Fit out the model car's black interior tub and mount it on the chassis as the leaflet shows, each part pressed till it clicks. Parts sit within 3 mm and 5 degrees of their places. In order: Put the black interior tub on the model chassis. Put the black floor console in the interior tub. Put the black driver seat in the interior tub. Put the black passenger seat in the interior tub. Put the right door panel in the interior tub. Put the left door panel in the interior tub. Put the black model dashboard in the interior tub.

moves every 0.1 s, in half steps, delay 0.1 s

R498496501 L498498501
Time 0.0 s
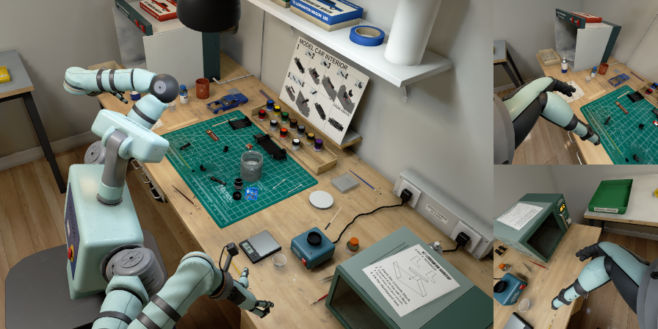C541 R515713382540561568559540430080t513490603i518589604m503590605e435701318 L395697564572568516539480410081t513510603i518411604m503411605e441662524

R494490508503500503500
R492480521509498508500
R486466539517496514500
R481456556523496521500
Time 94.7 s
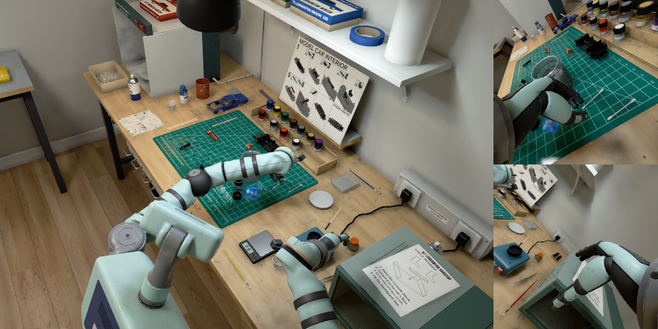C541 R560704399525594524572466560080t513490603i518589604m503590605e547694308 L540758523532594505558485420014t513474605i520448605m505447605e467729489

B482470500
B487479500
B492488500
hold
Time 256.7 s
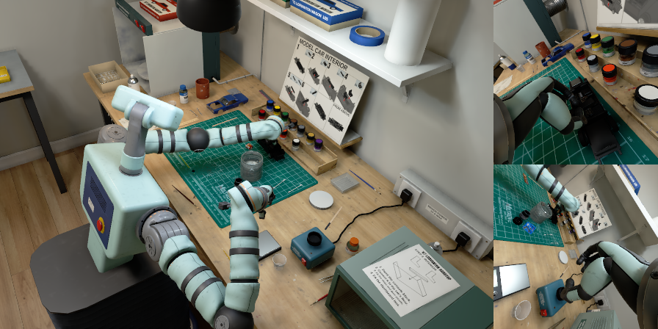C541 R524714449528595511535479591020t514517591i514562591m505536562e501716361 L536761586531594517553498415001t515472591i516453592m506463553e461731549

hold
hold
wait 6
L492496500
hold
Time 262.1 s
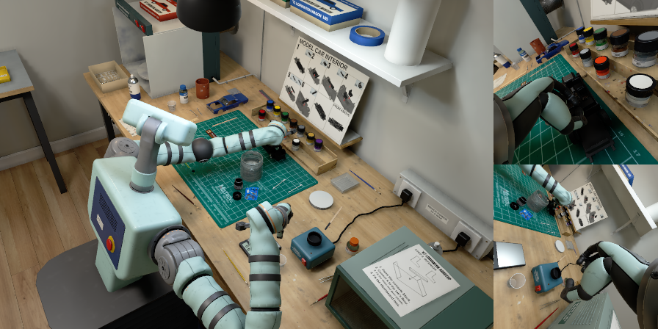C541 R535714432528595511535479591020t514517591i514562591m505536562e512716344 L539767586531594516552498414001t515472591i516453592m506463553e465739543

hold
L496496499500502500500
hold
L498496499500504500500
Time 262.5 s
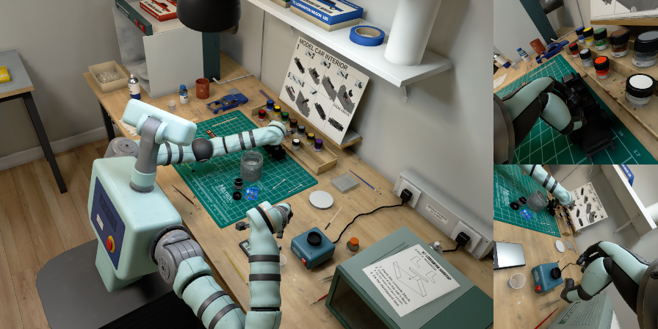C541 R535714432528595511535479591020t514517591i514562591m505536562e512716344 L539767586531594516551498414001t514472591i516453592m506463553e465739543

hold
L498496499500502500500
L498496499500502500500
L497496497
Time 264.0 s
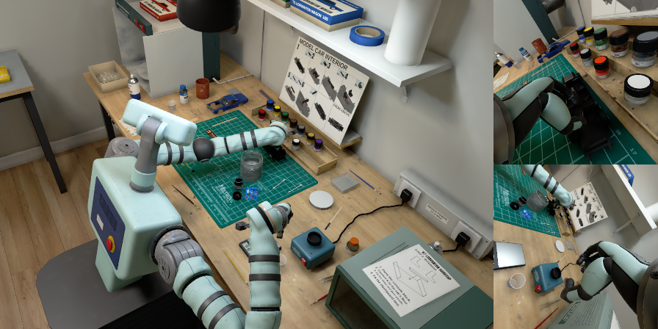C541 R535714432528595511535479591020t514517591i514562591m505536562e512716344 L540767586530594517554498416001t514472591i516453592m506463553e466737542

hold
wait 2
Lt501493497
L494498500t501495498i501506497
Lt500498499i500502499
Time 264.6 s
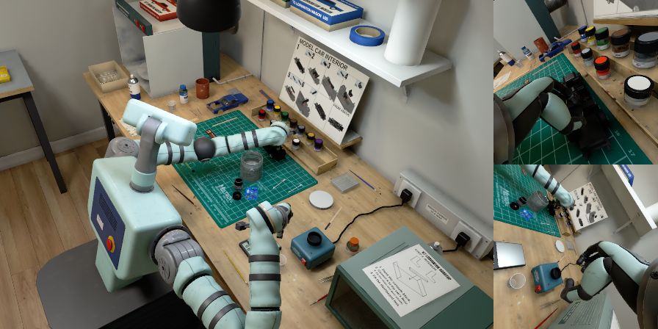C541 R535714432528595511535479591020t514517591i514562591m505536562e512716344 L540767585529594518555498417001t514472591i516453592m506463553e467735541

L496498499t500501500i500499500
Lt500502500i500498500
Lt500503500i500497500
Lt500503500i500497500
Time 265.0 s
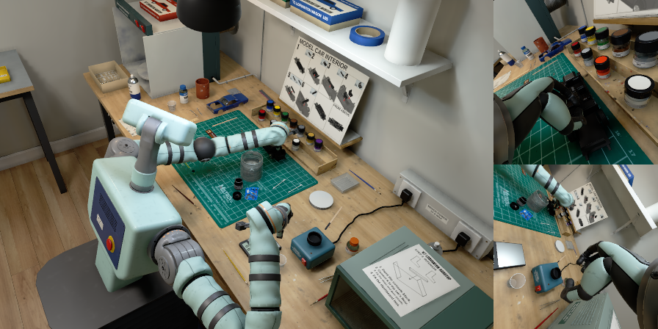C541 R535714432528595511535479591020t514517591i514562591m505536562e512716344 L540767586530594518555498417002t514472591i516453592m506463553e467736541

Lt500503500
Lt500503500
L495496497
L495490497
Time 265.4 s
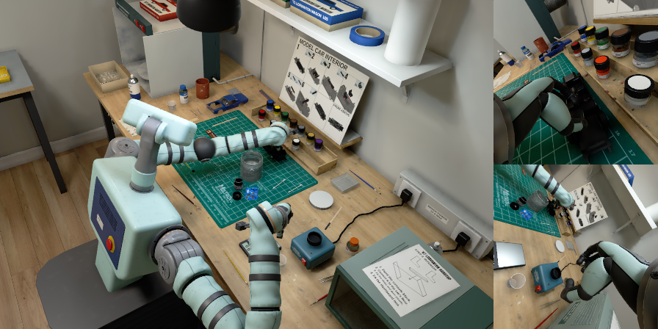C541 R535714432528595511535479591020t514517591i514562591m505536562e512716344 L540767586529594518555498417007t514475590i516450592m506463553e467736541

L496484499t500498501i499498500m500501504
Lt500497500m500501506
Lt501497500m500501507
Lm500500505
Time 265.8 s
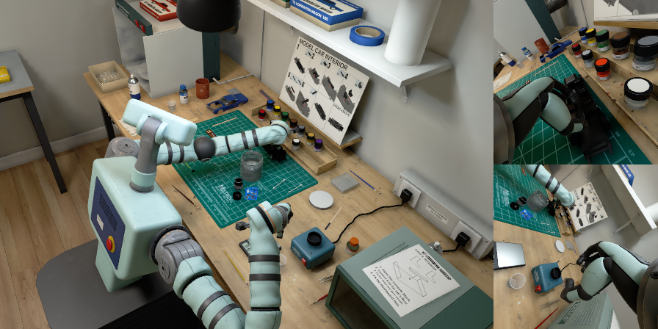C541 R535714432528595511535479591020t514517591i514562591m505536562e512716344 L540765585529594518555498417007t514475591i515448592m506464556e467735541

Lm500500504
Lt500498500i500504500
L497496497t500496500i501506500
L500496494t500496500
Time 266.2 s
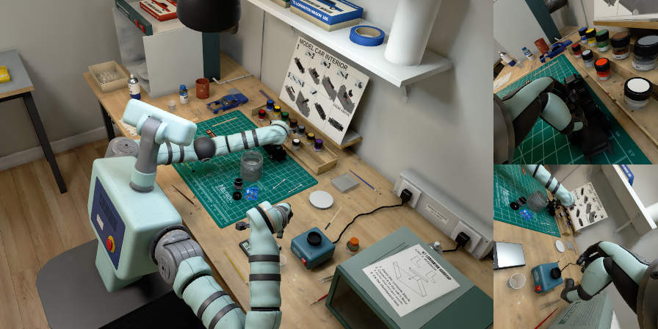C541 R535714432528595511535479591020t514517591i514562591m505536562e512716344 L540766585529594518555498417005t515473591i515448592m506464561e467735541

Li501506499
Lt500497500i501506499
L496506499t500497499
L496514499t500496500
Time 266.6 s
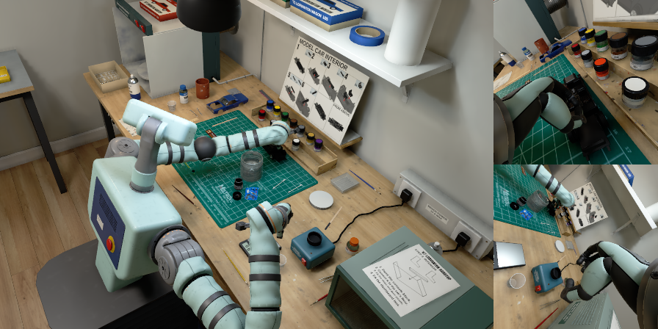C541 R535714432528595511535479591020t514517591i514562591m505536562e512716344 L540765585530594518555498417000t515470591i516456592m506464562e468734540

L496514499t500496500i500501500
L496512499t500496500
L494512500t500497500
Lt500496498i501506497
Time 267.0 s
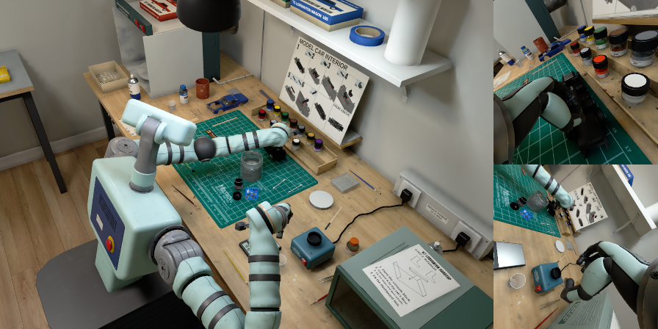C541 R535714432528595511535479591020t514517591i514562591m505536562e512716344 L541767585530594518555498417000t515466590i516457592m506464562e468735540

L496504501t501491494i502511493m500500498
L496494501t501487491i503515489m500500497
L496486501
L496478499t502486491i503513490m500500497
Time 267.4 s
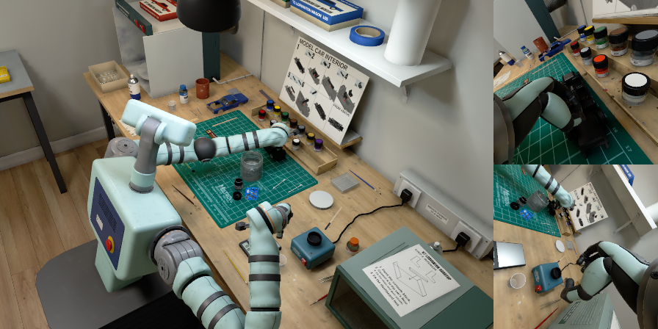C541 R535715432528596511535479591020t514517591i514562591m505536562e512716344 L540767585529594518555498417000t515466590i517459591m506464560e468735540

L495480497t501490494i502509493m500500497
L493490498t500495497i501505496
Lt500500499i501500499m500500497
Li500500499
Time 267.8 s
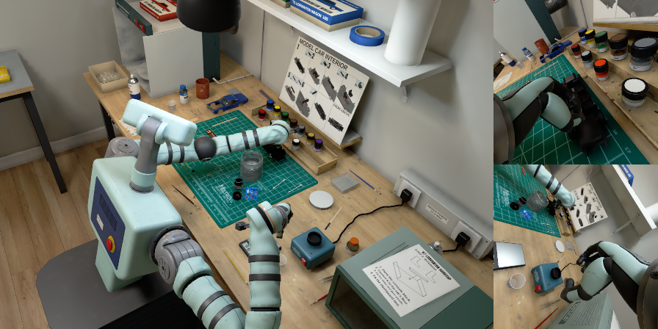C541 R535714432528595511535479591020t514517591i514562591m505536562e512716344 L540765585530594518555498417000t515466590i516459591m506464557e468734540

Lt500501500m500499499
hold
L496486499t500502501i500498501m500500501
L496468499t499511504i498487503m500500504
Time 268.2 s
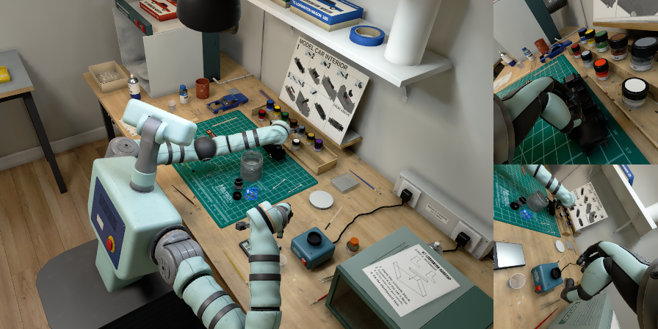C541 R535714432528595511535479591020t514517591i514562591m505536562e512716344 L541765585529594518555498417000t515467589i516457591m506463555e468734540

L496444499t498522503i497475503m500500505
L495420497t498523501i497474501m500500505
L493420498m500500504e507456504
L496436499e504458501
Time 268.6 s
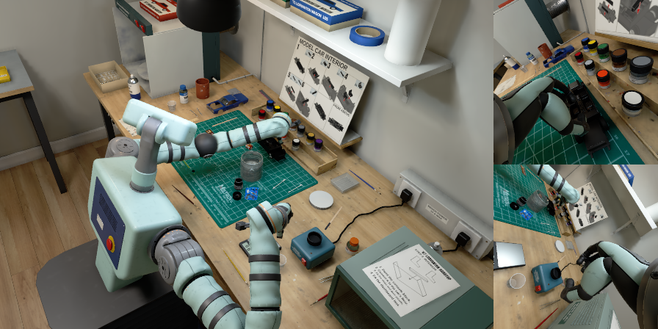C541 R535714432528595511535479591020t514517591i514562591m505536562e512716344 L541754585530594518555498417023t513485593i514436594m506463560e469729540

L496460499e505472496
L496482499i500500499e501486496
Lt500499500
Lt500499500
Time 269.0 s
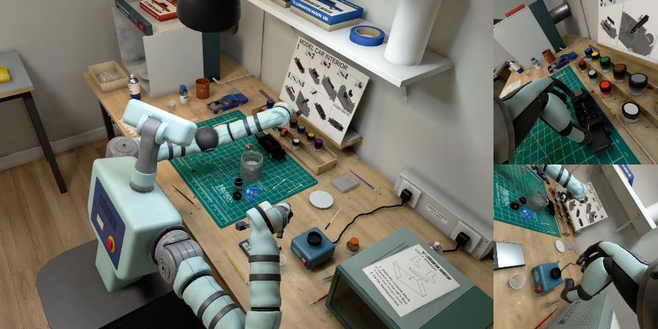C541 R535714432528595511535479591020t514517591i514562591m505536562e512716344 L541745585530594518555498417034t513492592i513429593m506463562e470724540

hold
hold
hold
hold
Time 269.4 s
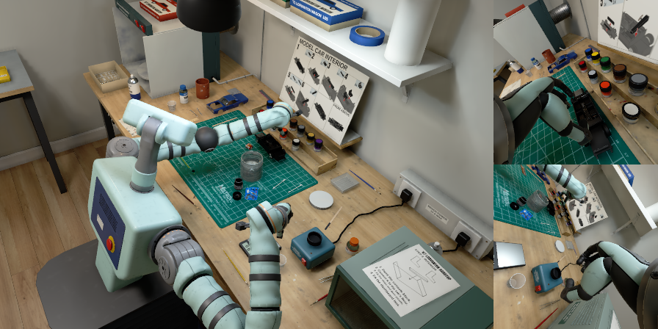C541 R535714432528595511535479591020t514517591i514562591m505536562e512716344 L541745585530594518555498417033t513491592i513429592m506463562e470724540

hold
hold
hold
hold
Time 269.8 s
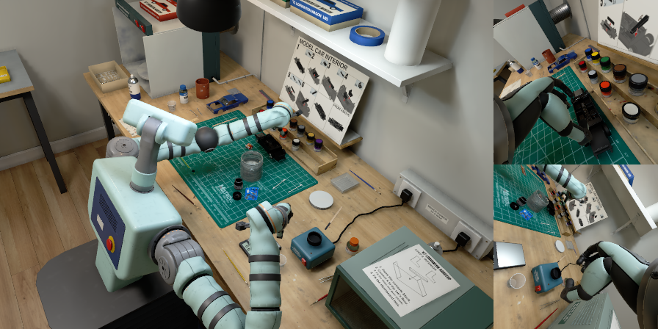C541 R535714432528595511535479591020t514517591i514562591m505536562e512716344 L541745585530594518555498417033t513491592i513429592m506463562e470724540

done
